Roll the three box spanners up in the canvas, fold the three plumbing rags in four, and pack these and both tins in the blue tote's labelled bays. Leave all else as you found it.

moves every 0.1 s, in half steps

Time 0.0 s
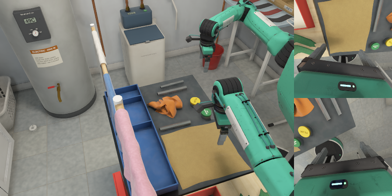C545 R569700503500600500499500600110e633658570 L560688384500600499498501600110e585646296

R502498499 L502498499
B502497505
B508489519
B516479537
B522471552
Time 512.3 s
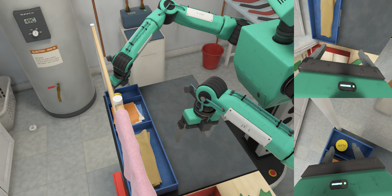C545 R453709471473594521562500578059e521636533 L534677369483598495594517529109e614644316

R533478499500500500503
R564458497500498500505
R582460490500492500500
R586478482499486498500e514472520
R585488475499484498500e512474511
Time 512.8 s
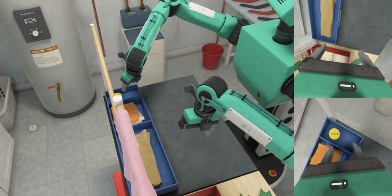C545 R471703468472594519556500583064e525629539 L534677369483598495594517529109e614644316

R587490474500484500505e510478510
R588492472500482500500e508482504
R588492472499482498500e507484499
R588492472499484498500
R588492472500484500504
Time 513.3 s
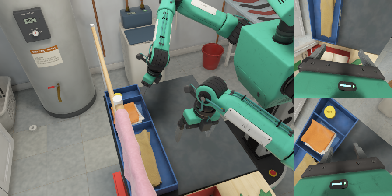C545 R494701460469594514543500590073e527623541 L534677369483598495594517529109e614644316

R588492472502482499500
R587492474500482497500e506484482
R587492474499484498500e508480481
R587494474500484500500
R587502474500484500500
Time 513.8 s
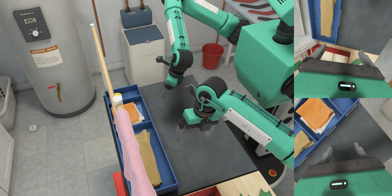C545 R517699453467594510528500596073e529618536 L534677369483598495594517529109e614644316

R586508477499484498503
R586514477499486498500
R586518479500486500500e500492456
R586520479500486500500e503492449
R588520478500486500500e502496445
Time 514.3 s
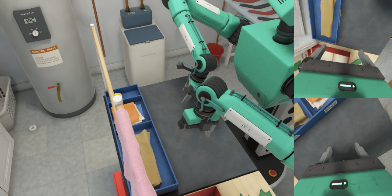C545 R540704447466594505515500599076e530616526 L534677369483598495594517529109e614644316

R588520478499486498500e502500442
R588520478499486498500e505500439
R586520479499486498500e508500434
R583522479500486500500
R573534482500486500500
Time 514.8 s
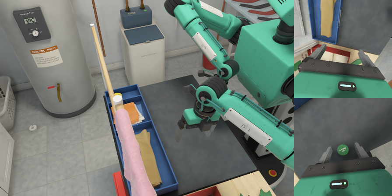C545 R563710441465594501502500600076e532615508 L534677369483598495594517529109e614644316

R559544484499488498500
R532530492
R510510500500498500500
R503500503
hold
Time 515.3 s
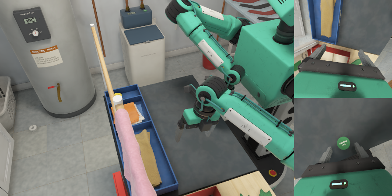C545 R568716439466594499498500600076e533618499 L534677369483598495594517529109e613644316

hold
R498504501
R494512502
R491526502
R488536502
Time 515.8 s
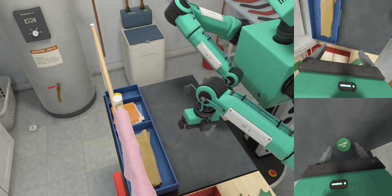C545 R567720439466594499498500600076e532620498 L534677369483598495594517529109e614644316

R486540501
R487540503
R490530503
R494516502
R498506501
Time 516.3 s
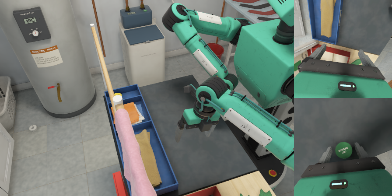C545 R564728439466594499498500600076e529626496 L534677369483598495594517529109e614644316

hold
hold
R500498503500500500496
hold
R501498502500500500496
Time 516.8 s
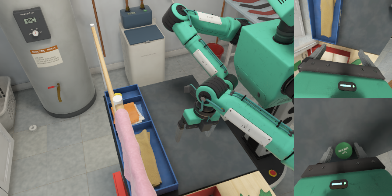C545 R564728439466594499498500600068e529626496 L534677369483598495594517529109e614644316

hold
R501498502500500500496
hold
R501498502500500500496
hold
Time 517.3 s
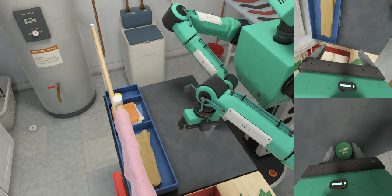C545 R564728439466594500498500600060e529626496 L534677369483598495594517529109e614644316

R501500502500500500496
Re502498499
R501498502500500500496
hold
R503498503498500501496
